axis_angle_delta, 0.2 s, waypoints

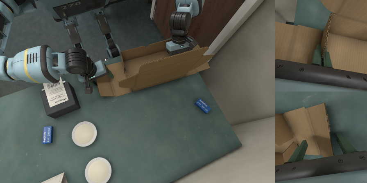R 493 -46 35, 2 29 -96, -9 -95 -29, 80. L 557 323 25, 54 -6 -84, -11 -99 0, 3. Base. Camera 820 -53 738, -28 18 -94, 41 91 5

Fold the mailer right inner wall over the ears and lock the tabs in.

right position: 0.3 2.0 0.7; rotation: 1.00 -0.07 0.00 13.2; gripper: 7.5
left position: 0.1 0.0 -1.4; rotation: -0.22 -0.97 0.11 2.0; gripper: 0.4
base: 0.0 0.0 0.0
